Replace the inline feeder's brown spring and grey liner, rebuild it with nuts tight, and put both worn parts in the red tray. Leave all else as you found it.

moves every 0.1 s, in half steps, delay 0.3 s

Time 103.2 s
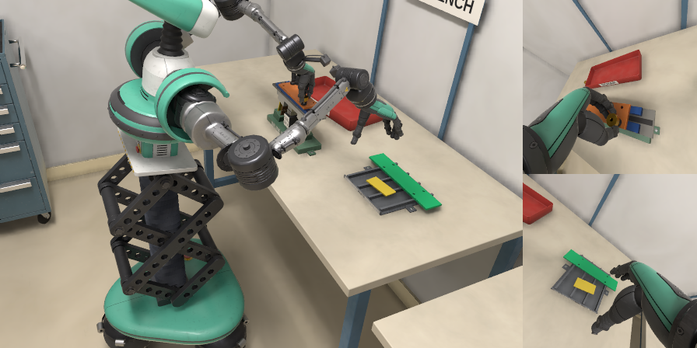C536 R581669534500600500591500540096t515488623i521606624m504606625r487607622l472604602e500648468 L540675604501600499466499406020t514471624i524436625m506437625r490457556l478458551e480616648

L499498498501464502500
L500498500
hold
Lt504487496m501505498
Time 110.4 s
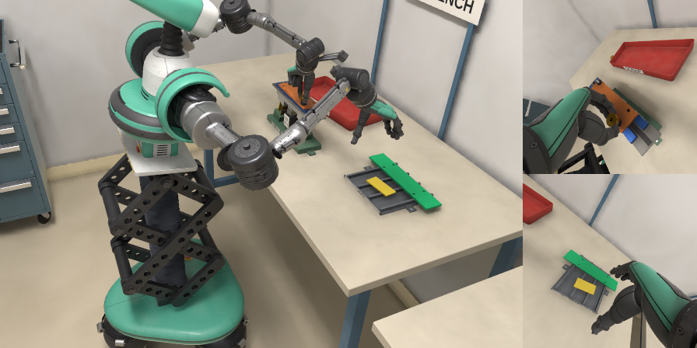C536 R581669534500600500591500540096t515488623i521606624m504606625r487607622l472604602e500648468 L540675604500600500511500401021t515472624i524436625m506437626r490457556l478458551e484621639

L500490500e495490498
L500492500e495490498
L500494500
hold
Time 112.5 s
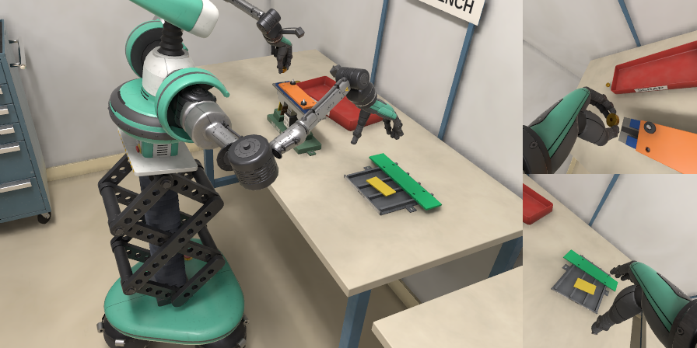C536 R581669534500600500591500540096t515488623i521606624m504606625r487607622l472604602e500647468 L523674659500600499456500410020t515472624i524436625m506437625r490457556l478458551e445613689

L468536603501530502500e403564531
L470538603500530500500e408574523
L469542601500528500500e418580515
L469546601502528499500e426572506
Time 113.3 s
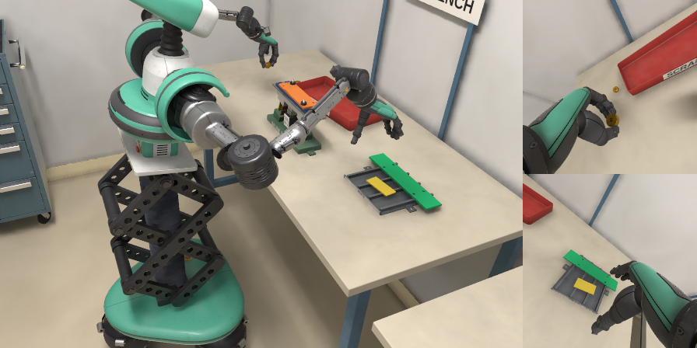C536 R581669534500600500591500540096t515488623i521606624m504606625r487607622l472604602e500648468 L510690702500600499423499436020t515472624i524436625m506437625r490457556l478458551e407640703

L481580569500520500500
L483586553502516499500
L491574529502510499500
L497556510
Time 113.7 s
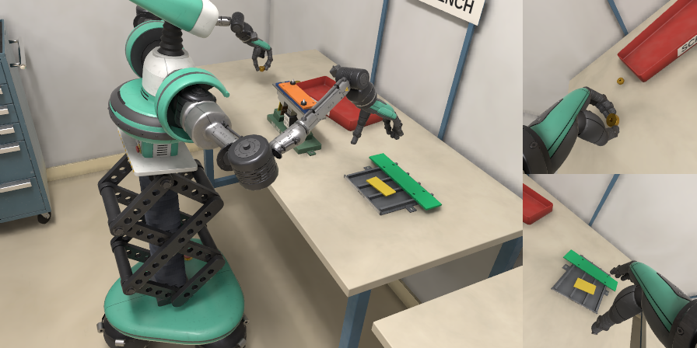C536 R581669534500600500591500540096t515488623i521606624m504606625r487607622l472604602e500648468 L504703720499600499412499452020t515472624i524436625m506437625r490457556l478458551e399647702

L500532500
L500518500t501491498i499504499m500504498
L500506500
hold
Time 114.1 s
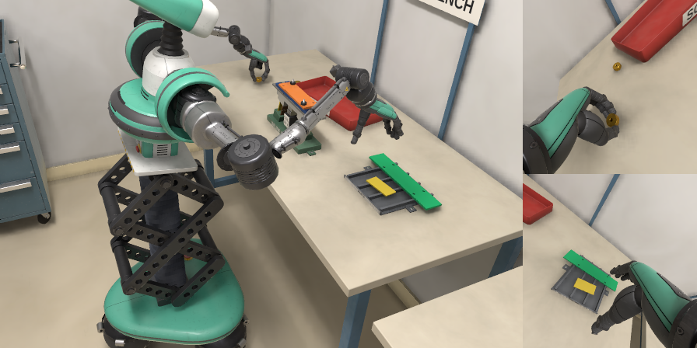C536 R581669534500600500591500540096t515488623i521606624m504606625r487607622l472604602e500648468 L502718728499600500409499459020t515472624i524436625m506437625r490457556l478458551e400649703

hold
Lt501490497m499506498
Lt501488497i499506498
Lm500507498
hold
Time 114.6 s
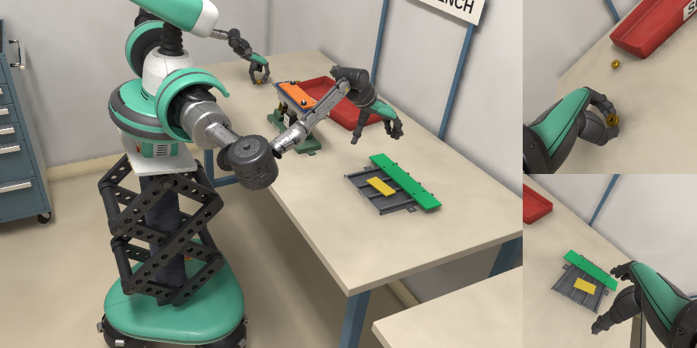C536 R581669534500600500591500540096t515488623i521606624m504606625r487607622l472604602e500648468 L502720728500600500409500459020t515472624i523436625m507437625r490457556l478458551e400649703

hold
Lt500494499i500503500m500503499
Lt500499500i500499500m499500500
L500500500t500501500m499499500
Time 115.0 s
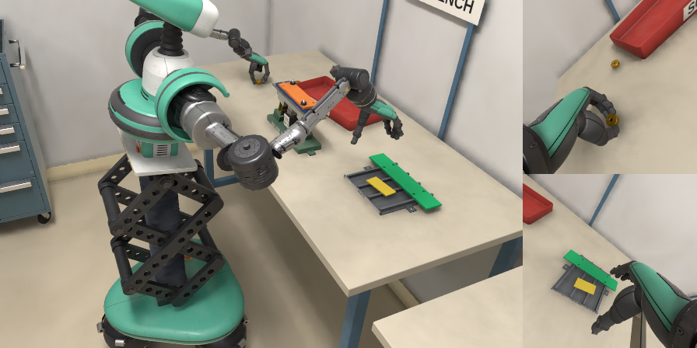C536 R581669534500600500591500540096t515488623i521606624m504606625r487607622l472604602e500648468 L502720728500600500409500459020t515472624i523436625m506437625r490457556l478458551e400649703

L500496500t500501500i500498500m500498500
L500484500t500502500i500498500m500498500
L499468498t500503500i500497500m500497500
L500450494t500505500i500495500m500494500r500502504l500501503
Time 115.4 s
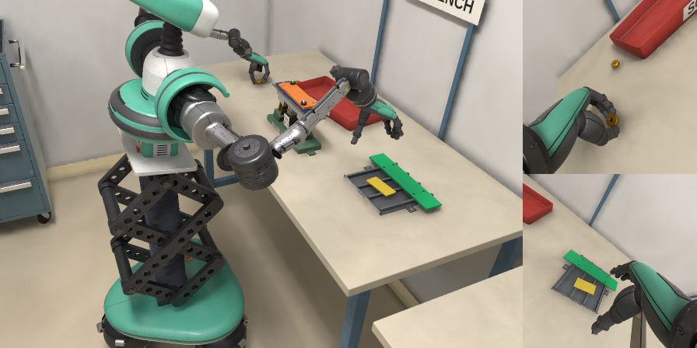C536 R581669534500600500591500540096t515488623i521606624m504606625r487607622l472604602e500648468 L502720728500600500409500459022t515473624i524435625m506436626r490457556l478458551e400649703

L501436487t500504500r500501503
L509424467i500497500r500502507l501502506
L517416447
L522420428r500500504l500500503
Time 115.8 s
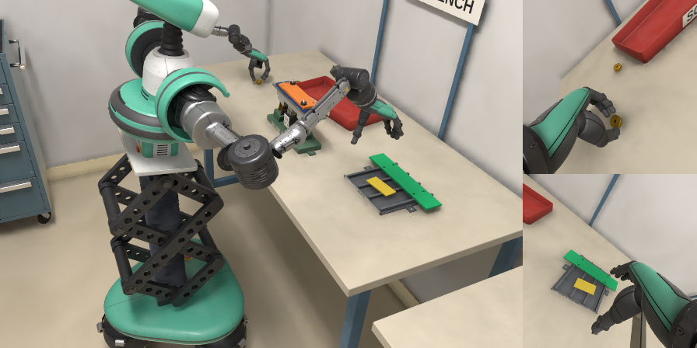C536 R581669534500600500591500540096t515488623i521606624m504606625r487607622l472604602e500648468 L502714727500600500409500459029t515476624i524432625m506432626r490457557l478459551e399649702

L525430416r500500502l500500502
L524440410r500500502l500500502
L526444407
L529448404
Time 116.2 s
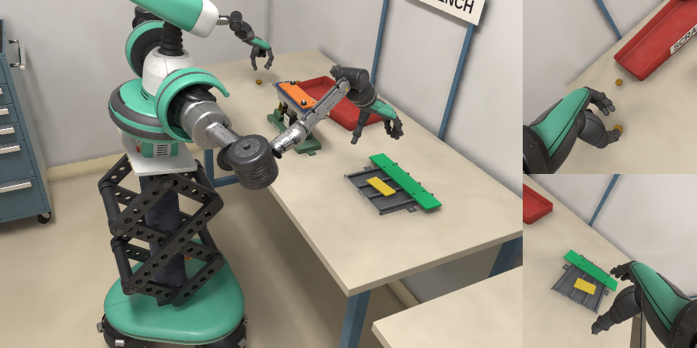C536 R581669534500600500591500540096t515488623i521606624m504606625r487607622l472604602e500648468 L505698718500600500409500459035t515478624i524429625m506429626r490459563l479461557e398647702

L530454402r500501501
L529458400
L528462398
L530464397e564456495
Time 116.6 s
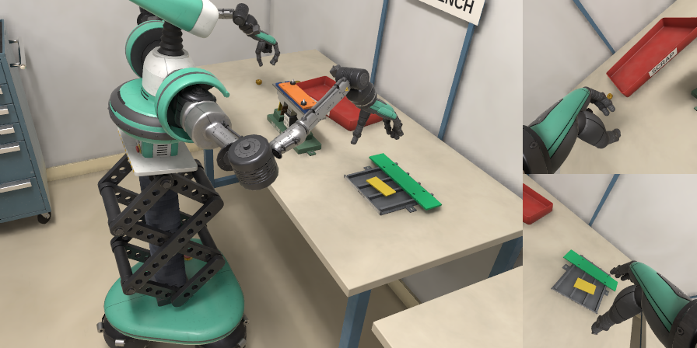C536 R581669534500600500591500540096t515488623i521606624m504606625r487607622l472604602e500648468 L511686699500600500409500459035t515478624i524429625m506429626r490459565l478461559e405643703

L530466397e569450490
L530468397
L530472395
L530474395
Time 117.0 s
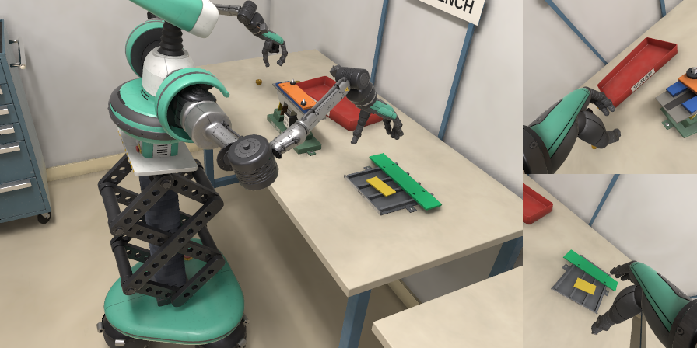C536 R581669534500600500591500540096t515488623i521606624m504606625r487607622l472604602e500648468 L517678678500600500409500459035t515478624i524429625m506429626r490460566l478461559e417635703

L532476395e580452462
L532478395
L532480395
L529484393
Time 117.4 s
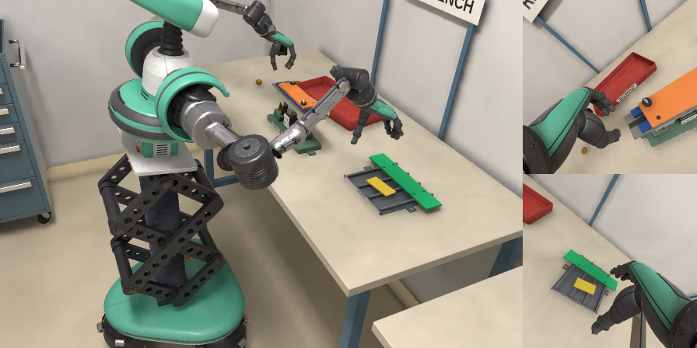C536 R581669534500600500591500540096t515488623i521606624m504606625r487607622l472604602e500647468 L524672656500600500409500459035t515478624i524429625m506429626r490460566l478461559e434626699

L531488393e576470436
L531494393e574472428
L532500395499500498500e569482428
L528514398e564488425
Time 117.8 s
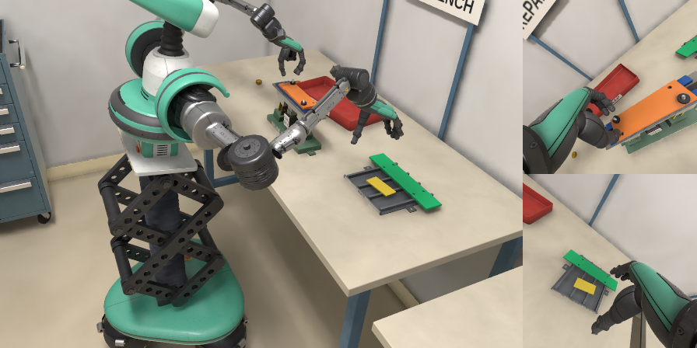C536 R581669534500600500591500540096t515488623i521606624m504606625r487607622l472604602e500648468 L530668634500600500409500459035t515478624i524429625m506429626r490460566l478461559e451618688

L526526409
L518534440
L509538471
L502530493
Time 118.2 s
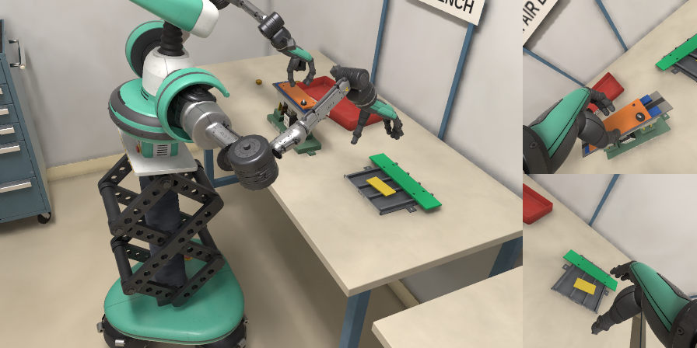C536 R581669534500600500591500540096t515488623i521606624m504606625r487607622l472604602e500648468 L537668612500600500409500459035t515478624i524429625m506429626r490460566l478461559e466613673

L499518498
hold
hold
hold
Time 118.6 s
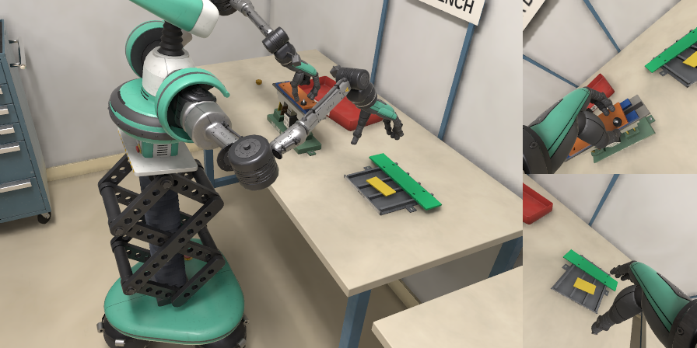C536 R581669534500600500591500540096t515488623i521606624m504606625r487607622l472604602e500647468 L540676604500600500409500458035t515478624i524429625m506429626r490460566l478461559e472615666

hold
hold
Li500498501m500500499
Lt500508501i498490502m500509495
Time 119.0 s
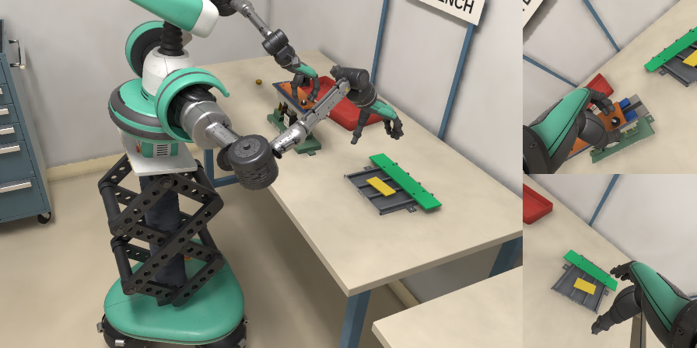C536 R581669534500600500591500540096t515488623i521606624m504606625r487607622l472604602e500647468 L540676604500600500409500459035t515478624i524429625m506429626r490460566l478461559e472616666

Lt500520502i495478502m499522478
Lt500529500i495472499m500527459
Lt501525497i494477496m501518460
Lm501506476
Li497495498m500500489
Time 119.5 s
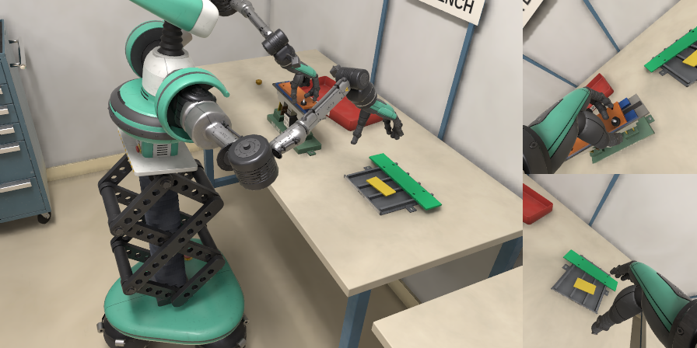C536 R581669534500600500591500540096t515488623i521606624m504606625r487607622l472604602e500647468 L540676604500600500409500459048t514492626i521411628m505446611r490460566l478461559e472616666

hold
Lm500499497
L499500503t500490501i500505501
L499502503t500485501i500511501
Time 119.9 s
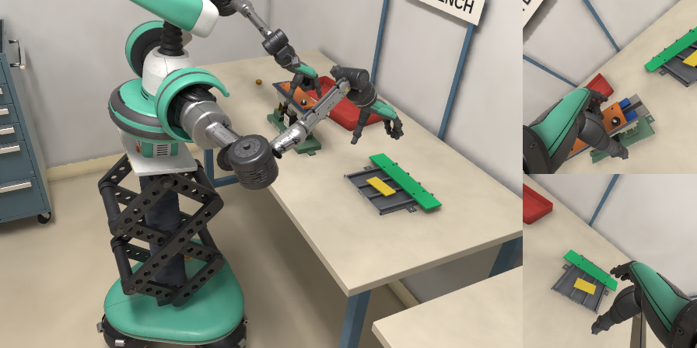C536 R581669534500600500591500540096t515488623i521606624m504606625r487607622l472604602e500647468 L540676604500600500409500459070t515511623i516394624m506457577r490460566l478461559e472616666

L501504502t500485497i500512501
L501504502t500487490i500510499
L501504502t501487483i500510490
L499504503t500490486i500513483
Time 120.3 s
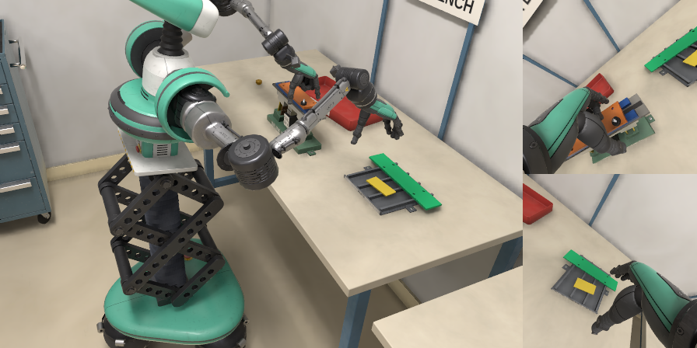C536 R581669534500600500591500540096t515488623i521606624m504606625r487607622l472604602e500647468 L540677604500600500409500459055t516500624i515404626m506456575r490460566l478461559e472616666

L498504501t501489491i501511484
L498504501t500490497i501510491
L500504500500502500500t500495500i501509498
L501504502t500498500i500504500
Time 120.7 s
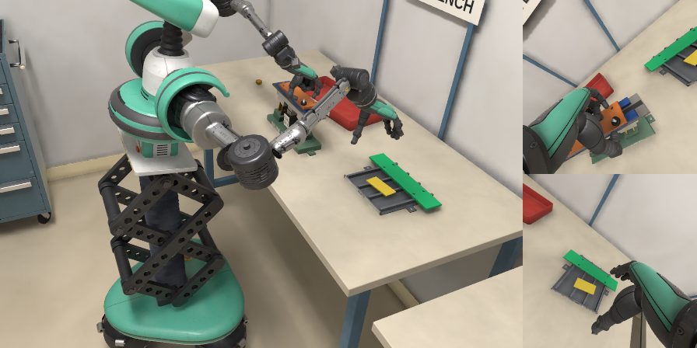C536 R581669534500600500591500540096t515488623i521606624m504606625r487607622l472604602e500647468 L540678604500600500409500459031t516484608i515420613m506456575r490460566l478461559e472616666

L499504503i500503500
L498504501
L500504500t500499500
L500504500i500503499m500500499
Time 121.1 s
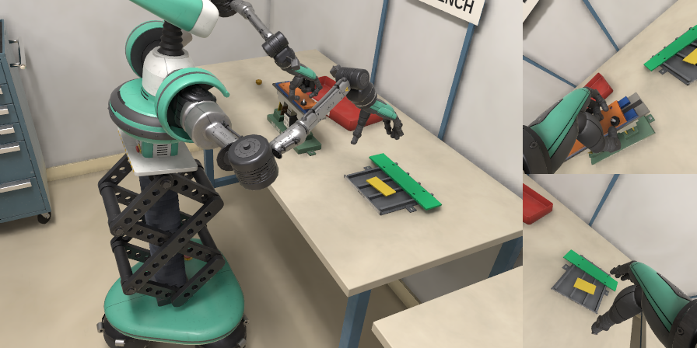C536 R581669534500600500591500540096t515488623i521606624m504606625r487607622l472604602e500647468 L540679605500600500409500459020t517477607i517429608m506456575r490460566l478461559e472617667

L500504500i500501500
L500506500
L500508500i500499500
L500510500
